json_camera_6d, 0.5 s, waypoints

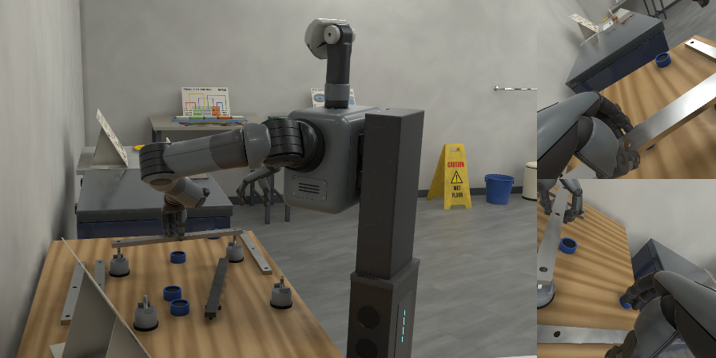R -51 81 2137, -2 98 22, -97 -7 22, 69, tips 16 4 124, 27 89 125, 6 89 125, -16 89 121. L -286 178 1933, 5 97 25, 39 21 -90, 24, tips 17 -28 123, 25 -68 124, 6 -69 124, -15 -69 121. Base. Camera 712, 3 -98 -22
{"right": {"position": [-0.051, 0.081, 2.137], "rotation": [-0.229, 0.209, -0.951, -0.973, -0.073, 0.219], "gripper": 0.069, "thumb": [0.016, 0.004, 0.124], "index": [0.027, 0.089, 0.125], "middle": [0.006, 0.089, 0.125], "ring": [-0.016, 0.089, 0.121]}, "left": {"position": [-0.286, 0.178, 1.933], "rotation": [0.921, -0.140, 0.364, 0.386, 0.208, -0.899], "gripper": 0.024, "thumb": [0.017, -0.028, 0.123], "index": [0.025, -0.068, 0.124], "middle": [0.006, -0.069, 0.124], "ring": [-0.015, -0.069, 0.121]}, "base": [0.000, 0.000, 0.000]}

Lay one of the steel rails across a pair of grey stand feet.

{"right": {"position": [-0.051, 0.081, 2.137], "rotation": [-0.229, 0.209, -0.951, -0.973, -0.073, 0.219], "gripper": 0.069, "thumb": [0.017, 0.003, 0.124], "index": [0.028, 0.088, 0.125], "middle": [0.006, 0.090, 0.125], "ring": [-0.016, 0.089, 0.121]}, "left": {"position": [-0.286, 0.188, 1.935], "rotation": [0.921, -0.140, 0.363, 0.386, 0.208, -0.899], "gripper": 0.009, "thumb": [0.020, -0.054, 0.113], "index": [0.025, -0.052, 0.119], "middle": [0.006, -0.062, 0.122], "ring": [-0.014, -0.065, 0.120]}, "base": [0.000, 0.000, 0.000]}
